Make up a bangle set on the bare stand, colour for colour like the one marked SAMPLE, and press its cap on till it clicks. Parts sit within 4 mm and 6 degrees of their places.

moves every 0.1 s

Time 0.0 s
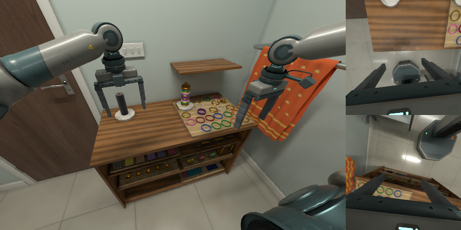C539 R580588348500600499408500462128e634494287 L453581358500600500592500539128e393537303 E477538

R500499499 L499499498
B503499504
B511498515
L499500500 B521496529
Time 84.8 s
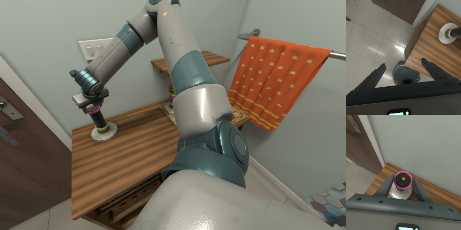C542 R396607382451577541564500576065e496507378 L378580291500600500540500591128e373536210 E434541

R500552498e480537512
R501558499
R501555499
R501541498
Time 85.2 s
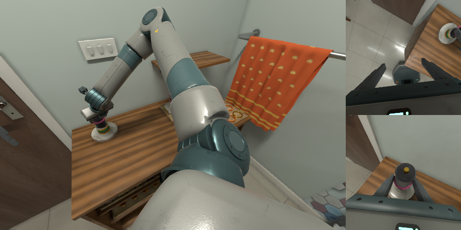C542 R396626382451577541565500576065e489520381 L378580291500600500540500591128e373536209 E434541

R501527498500499501523
R501513498
R501505499500500500500
hold
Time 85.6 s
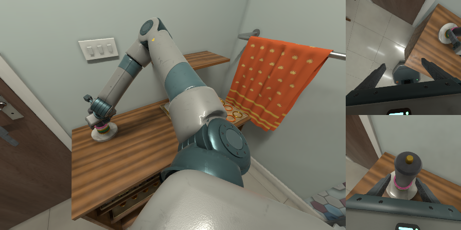C542 R396634382450577541564501577088e487525382 L378580291500600500540500591128e373536209 E434541

hold
hold
R511492490
R523485481e514495503
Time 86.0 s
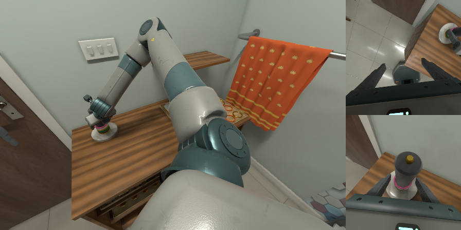C542 R397634381451577541564500577088e487525382 L378580291500600500540500591128e373536209 E434541

R536478471e522491504
R543475468500502500500e524491504
R542481476500508500500
R539491489500515500489
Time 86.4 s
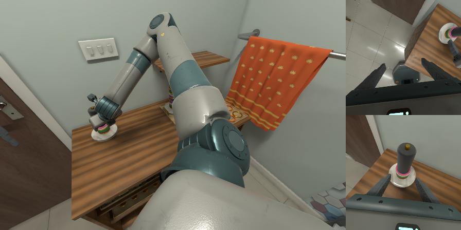C542 R410626372452577542567501575088e495522384 L378580291500600500540500591128e372536210 E434541

R532502502500521500500
R528507509500523499500
R525509513500524499500
R526508513500523499500
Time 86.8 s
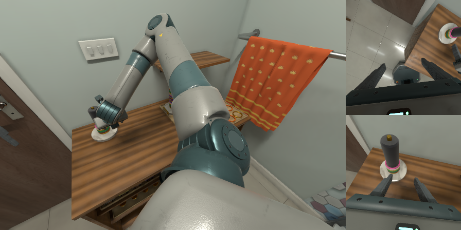C542 R421628374465577553584501555077e493523383 L378580291500600500540500591128e373536210 E434541

R528508512501524500500e488510500
R530508512501524500500
R532507511501524500500
R533507511500523499500
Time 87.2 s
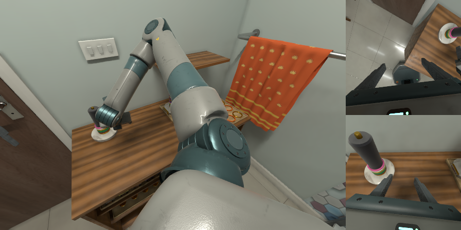C542 R431631379482577562596501528077e490526384 L378580291500600500540500591128e373536210 E434541

R535506509500523499500
R538505509500523500500e497497498
R541504508500523500500e499496498
R544503507500523500500e505499501
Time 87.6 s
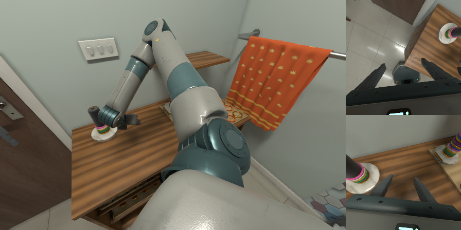C542 R444633382500577564600501500077e490526384 L378580291500600500540500591128e373536210 E434541

R546503506500524499500e511505505
R549502505500524499500e513501504
R552501505500524499500e514496502
R555500504501523500500e521497504
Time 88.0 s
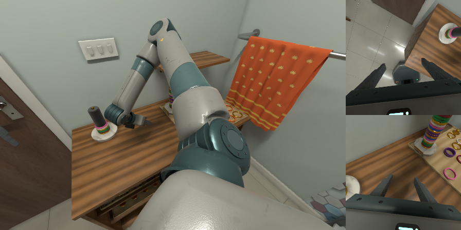C542 R461635384518577561596500471077e496526385 L378580291500600500540500591128e373536209 E434541

R558499502501523500500e531503508
R559499501500524500500
R560500501500524499500
R559500500500524499500
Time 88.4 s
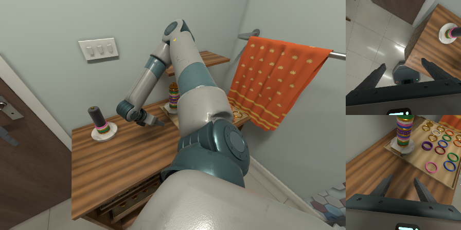C542 R482635386535577553583501445077e510527388 L378580291500600500540500591128e373536210 E434541

R559500499500523499500
R558500498500523499500e557520506
R558500498500523499500
R555500498501523499500
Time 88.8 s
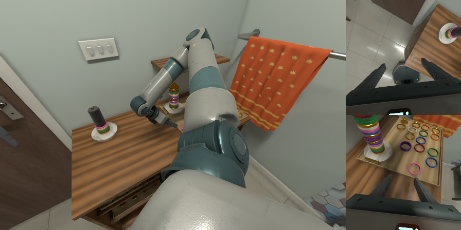C542 R502636385549577541564500423077e531535390 L378580291500600500540500591128e372536209 E434541

R545500497501519499500
R533500497501514499500
R525499498501510499500
R522499498501509499500e521512495
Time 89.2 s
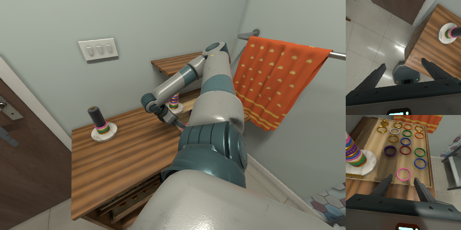C542 R515636384556577530548500412077e549546389 L378580291500600500540500591128e372536209 E434541

R523500497500509499500e512488496
R531500497500512499500e501460494
R541500496500517499500e500448491
R549501494500521500500
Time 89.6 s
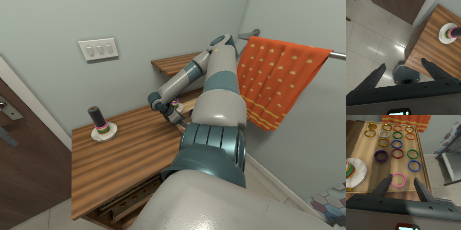C542 R526637384560577522534500406077e552535386 L378580291500600500540500591128e372536209 E434541

R552501494500523500500
R553502493500524500500
R552503493500523500500
R545508494500520500500
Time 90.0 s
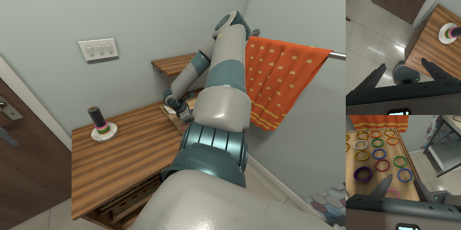C542 R544638382564577504506500400077e554520381 L378580291500600500540500591128e372536209 E434541

R534515495500515500500
R521515496500509500500
hold
R503502498
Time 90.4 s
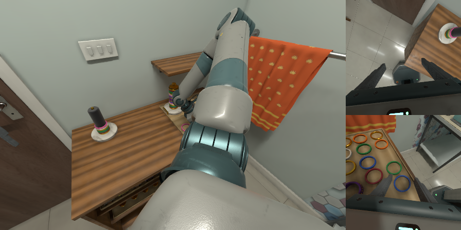C542 R553643380564577494492499400077e555519380 L378580291500600500540500591128e372536209 E434541

R500499499501500500500
hold
hold
R500507499
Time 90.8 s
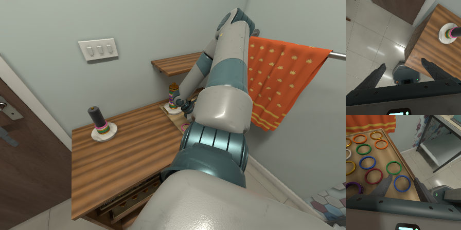C542 R553643380564577495492500400077e555519380 L378580291500600500540500591128e372536209 E434541

R500515499
R500518499
R500515499
R500508499
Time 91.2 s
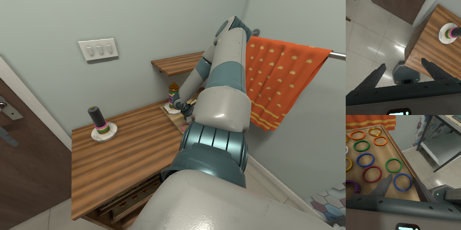C542 R553649380564577495492500400077e555525382 L378580291500600500540500591128e372536209 E434541

hold
hold
R501500499500500500483
hold
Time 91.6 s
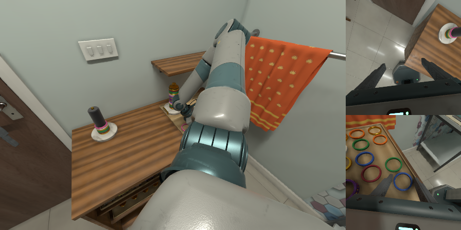C542 R553650380564577495492500400065e556526383 L378580291500600500540500591128e372536209 E434541

hold
hold
R500497499
R499485499500499500500
R494472500500497500500
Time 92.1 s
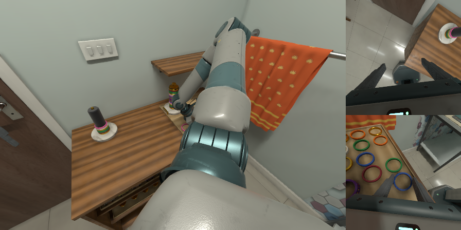C542 R552647380564576495493500400065e555525382 L378580291500600500540500591128e372536209 E434541

R480468503500491500500
R465473506500484500500
R455480508500479500500
R452483509500477500500
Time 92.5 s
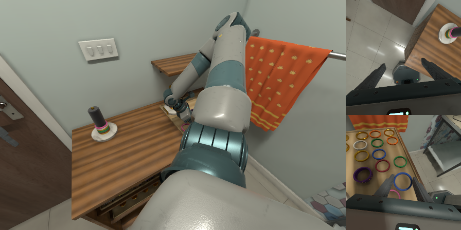C542 R540638383564577508512500401065e554522382 L378580291500600500540500591128e372536210 E434541

R451483509500477500500
R451483508500477500500
R450482508501477500500
R451482507501477500500e490533512
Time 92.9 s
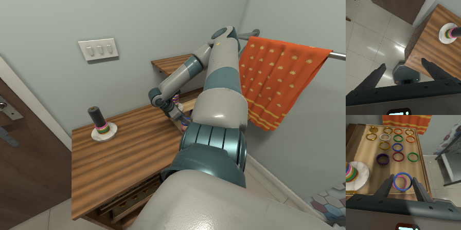C542 R522632387559577525540500408065e551531386 L378580291500600500540500591128e372536209 E434541

R453481507501479501500e479514509
R454481506500479501500e461483504
R451480505500479500500
R447479503500478500500
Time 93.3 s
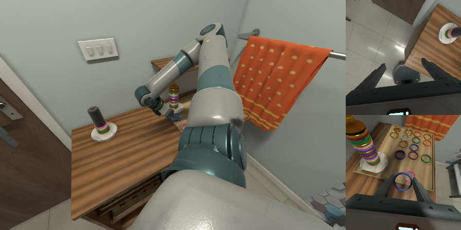C542 R505625389551576540563500422065e540529388 L378580291500600500540500591128e372536209 E434541

R444477502500477501500
R443476502499477501500
R443474502499477501500
R442473502500477501500
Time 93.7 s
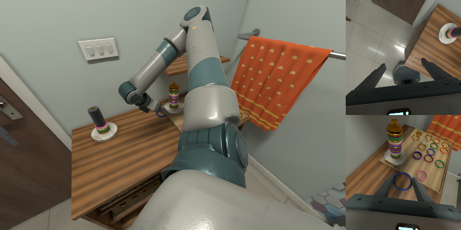C542 R485617391537577552582499443065e524517386 L378580291500600500540500591128e372536209 E434541

R441472500500476501500
R440471499500476501500e472477488
R440471498500476500500e477483490
R441472498500477501500e482489493
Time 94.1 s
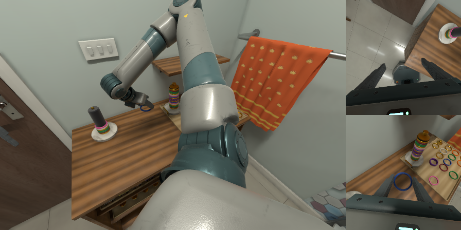C542 R463607391521577561595499469065e514508381 L378580291500600500540500591128e373536210 E434541

R443475498500477501500e483491493
R445477497500477501500e485490493
R447480496501476501500e485490492
R448482495501476501500e487492493
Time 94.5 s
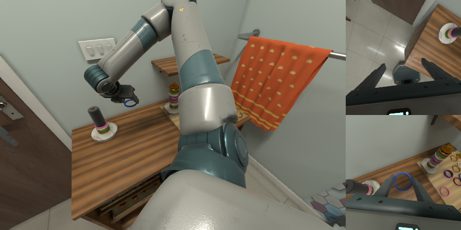C542 R443600390502577564600500497065e508505379 L378580291500600500540500591128e373536210 E434541

R449484494500476501500e488495494
R450486494500477500500e490497497
R452489493500477501500
R454491493500477501500
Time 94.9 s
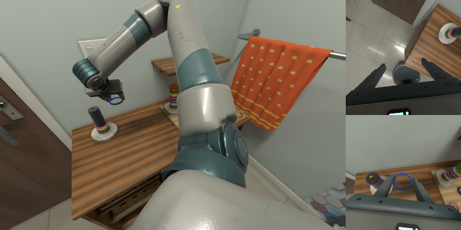C542 R425596389484577562597500525065e505503377 L378580291500600500540500591128e373536210 E434541

R455493492500476501500
R456494491500476501500
R458496491500476501500
R459498490500476501500
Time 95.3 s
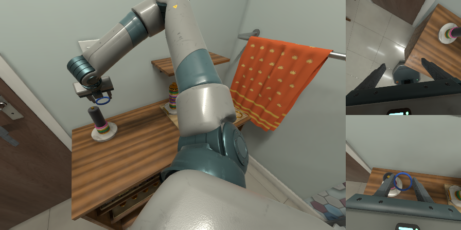C542 R409594386467577555585500552065e503503377 L378580291500600500540500591128e373536210 E434541

R460501490500477501500e493510504
R461505490500477501500e491512505
R469511492500481501500e491514506
R480518494500488501500e489515506
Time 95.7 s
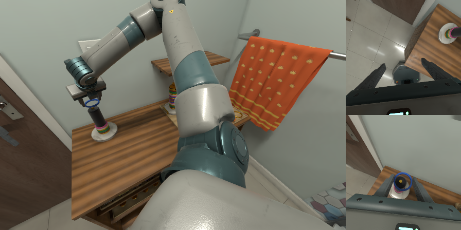C542 R396597383454577545569500572065e500506378 L378580291500600500540500591128e373536210 E434541

R491517497500494501500e491513505
Re494509503
R500503498500499500500
hold
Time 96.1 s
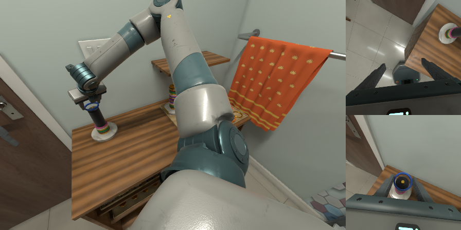C542 R395601383452577543567500575065e498509379 L378580291500600500540500591128e373536209 E434541

hold
R501500499
R501504499
R501510498
R501516498
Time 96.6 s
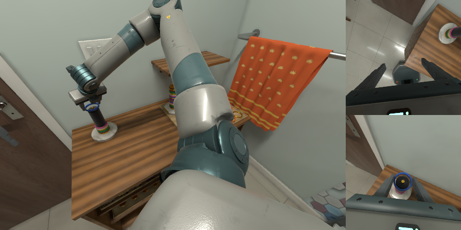C542 R395603383452577543567500574065e498510379 L378580291500600500540500591128e373536210 E434541

R501522498
R501536499
R501548499e481531508
R501555499e479537509
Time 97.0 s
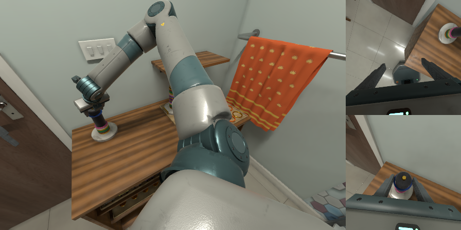C542 R395615383452577543567500574065e493516381 L378580291500600500540500591128e373536210 E434541

R500553499e481537508
R501540498
R501526498500500500523
R501512498
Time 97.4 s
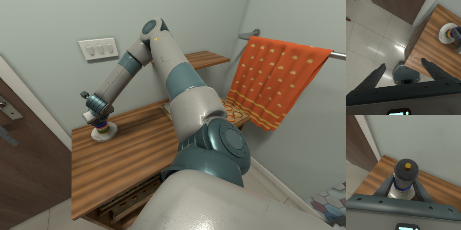C542 R395630383452577543567500574079e488526383 L378580291500600500540500591128e373536209 E434541

hold
hold
hold
hold
R503485497
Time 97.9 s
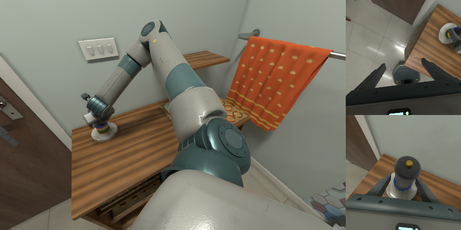C542 R395632383452577543567500574088e487527383 L378580291500600500540500591128e373536210 E434541

R506470495
R508453492e519473497
R510443491e522469495
R512437491e526466493
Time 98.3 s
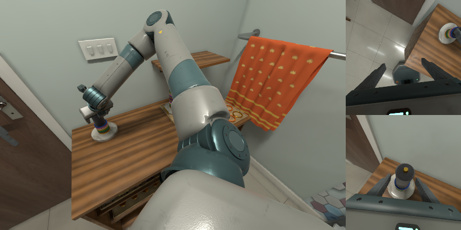C542 R397618381452577543567500574088e494519382 L378580291500600500540500591128e373536209 E434541

R514438495500502500500e527465492
R521446510500508500500e528473494
R528457526500514500489e529482497
R535469539500519500500e529491500
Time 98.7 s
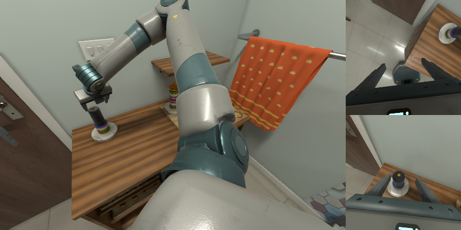C542 R404599384455576546572501569088e505509380 L378580291500600500540500591128e373536210 E434541

R540477546500522500500e527497502
R544483547500523499500e527501504
R549487545501522499500
R554492541501521499500
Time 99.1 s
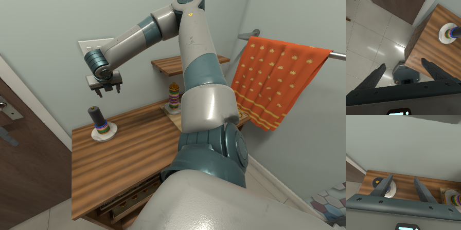C542 R419592400469577556588501548077e517509382 L378580291500600500540500591128e373536209 E434541

R558496537501520500500
R561501532501519500500
R562506527501517499500e540525508
R564510522501515499500e544533508
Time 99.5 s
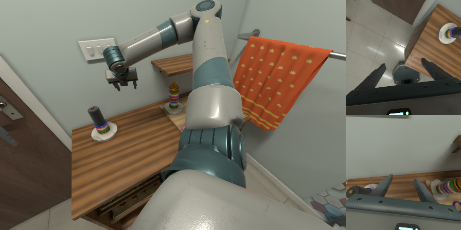C542 R440592412482577562596501527077e532515384 L378580291500600500540500591128e372536209 E434541

R563513517500513499500e546540507
R557513512500511499500e544544506
R550513507501509499500
R544512505501507499500
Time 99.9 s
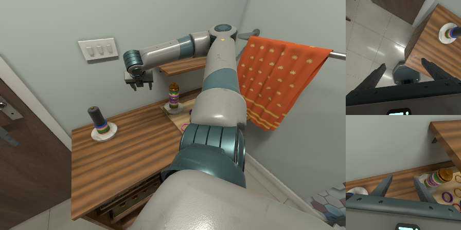C542 R460597417491577563599501514077e549531386 L378580291500600500540500591128e372536209 E434541

R536510503501506499500e528575504
R526508501e516591503 Le501500502
R522508501501503500500e504600498
R521508500501503499500e499588494
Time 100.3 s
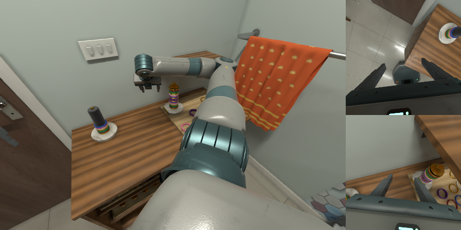C542 R469600418493577563600501509077e557562387 L378580291500600500540500591128e372536209 E434541

R524508499501503499500
R524507499501503499500
R530510500501504499500
R543515500501505499500
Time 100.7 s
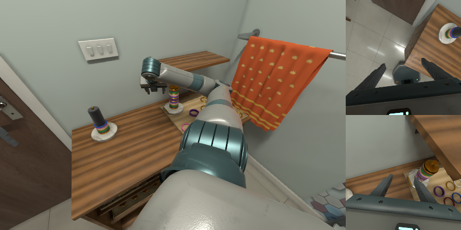C542 R478604418495577564600501506077e559584383 L378580291500600500540500591128e372536209 E434541

R555520501501506499500e531551468
R562523501501507500500e536547462
R564523502501508499500
R564523502500508499500
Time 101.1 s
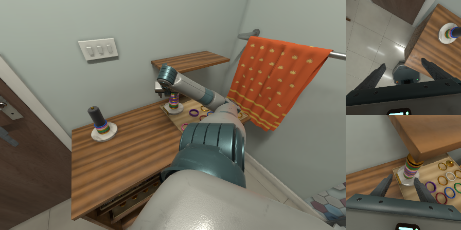C542 R497612418500577564600501499077e571602369 L378580291500600500540500591128e372536209 E434541

R564523504500508499500e544519458
R563523506500508499500e550502459
R563522509501509499500e547499460
R562522512501509499500e537505460
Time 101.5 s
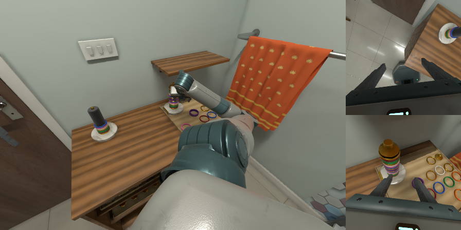C542 R519620421506577563599500490077e587607354 L378580291500600500540500591128e372536209 E434541

R561523514501510500500
R559523517501510500500
R559522520501510500500
R558522523500511499500
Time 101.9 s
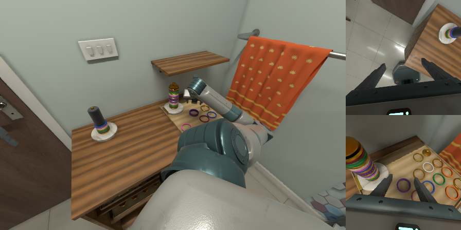C542 R541629427513577562598501478077e595611341 L378580291500600500540500591128e372536209 E434541

R557521526500511499500e505509483
R554521529501512499500e497513490
R545523527501510500500e494513494
R531525521501508500500e494511496
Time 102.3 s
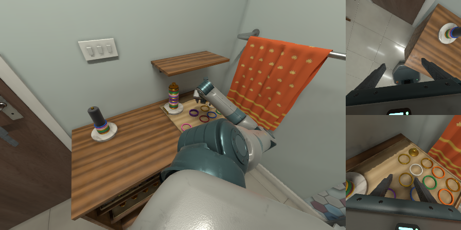C542 R560637437522577560594500465077e596615336 L377580291500600500540500591128e372536209 E434541

R517522512
R507513505
hold
R500499499
